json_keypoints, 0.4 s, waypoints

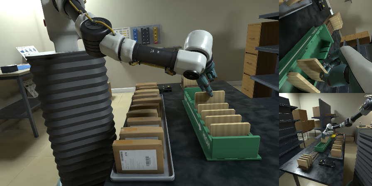R 433 -563 870, 41 -16 -90, 41 91 2, 3, tips 15 39 124, 24 57 125, 6 57 125, -10 42 56, -22 42 51. Base. Camera -19 -1054 1093, 32 89 -31, 93 -36 -9
{"arm": {"points": [383.9, -543.4, 978.2, 428.3, -573.4, 870.2, 437.9, -552.3, 870.8], "thumb": [14.9, 38.6, 124.3], "index": [23.8, 56.9, 125.2], "middle": [5.9, 56.7, 125.4], "ring": [-9.8, 42.2, 56.1], "little": [-21.9, 41.7, 50.8]}, "base": [0.0, 0.0, 0.000]}

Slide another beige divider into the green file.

{"arm": {"points": [385.3, -543.0, 946.4, 429.7, -571.9, 838.2, 438.2, -553.3, 838.7], "thumb": [14.9, 48.3, 121.2], "index": [22.8, 51.7, 124.1], "middle": [6.3, 51.4, 123.1], "ring": [-9.9, 42.2, 56.1], "little": [-21.6, 41.7, 50.7]}, "base": [0.2, 0.5, 0.000]}
